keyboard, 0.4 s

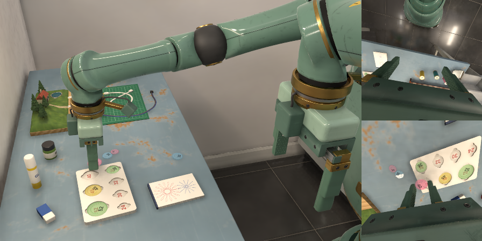R -197 513 630, -6 100 -3, 25 -2 -97, 31. L 170 342 391, 0 100 -1, 25 0 -97, 110. Camera 552, 0 55 84, 100 0 0

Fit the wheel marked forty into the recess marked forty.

R> a6 f10 s17 x2
